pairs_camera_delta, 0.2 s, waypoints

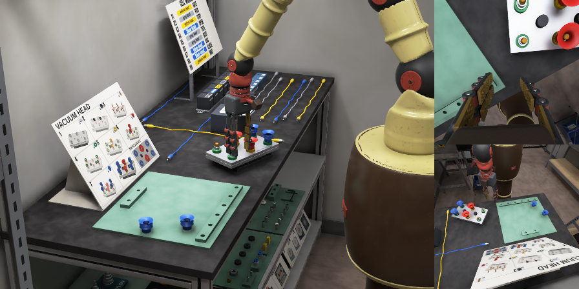R 72 5 2192, 1 92 40, 75 -27 60, 54. Camera 1006, -1 -92 -40

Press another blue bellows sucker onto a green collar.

position x=-26 y=+25 z=-45 rotation rx=-0.4 ry=-1.1 rz=-0.6
